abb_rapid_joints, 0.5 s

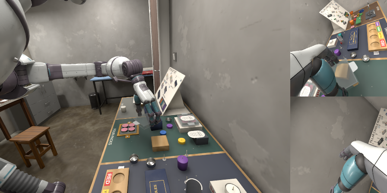R joints 97 57 -31 132 -147 89 -30, 712 -262 558, 85 52 -5, 50 -84 -21, 119, tips 21 -14 152, 30 130 154, 6 130 155. L joints 110 38 -82 107 83 -58 3, 699 -29 129, 0 0 -100, -42 91 0, 90, tips 21 -4 153, 30 -114 154, 6 -114 154. Torso joints 420. Camera 609 -574 438, 16 93 -34, 98 -20 -8
T_ROB_R: MoveAbsJ [97.0,56.8,-31.3,132.0,-146.9,88.7,-29.9], vmax, fine, tool0;
T_ROB_R: g_MoveTo 119.0;
T_ROB_R: Set_thumb [21.3,-13.6,151.9];
T_ROB_R: Set_index [29.9,129.6,153.6];
T_ROB_R: Set_middle [5.8,130.2,154.5];
T_ROB_L: MoveAbsJ [110.5,38.2,-81.9,106.7,83.0,-57.6,2.8], vmax, fine, tool0;
T_ROB_L: g_MoveTo 89.7;
T_ROB_L: Set_thumb [21.3,-3.8,153.3];
T_ROB_L: Set_index [29.6,-113.6,154.3];
T_ROB_L: Set_middle [5.9,-114.2,154.4];
Set_torso [419.6];

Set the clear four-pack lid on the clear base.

T_ROB_R: MoveAbsJ [97.0,56.8,-31.4,132.0,-146.9,88.8,-29.9], vmax, fine, tool0;
T_ROB_R: Set_thumb [21.2,-13.5,151.9];
T_ROB_L: MoveAbsJ [110.2,45.8,-82.7,119.9,65.0,-62.1,35.1], vmax, fine, tool0;
T_ROB_L: g_MoveTo 74.9;
T_ROB_L: Set_thumb [21.5,-13.6,153.8];
T_ROB_L: Set_index [29.6,-107.1,154.7];
T_ROB_L: Set_middle [5.9,-111.1,154.4];
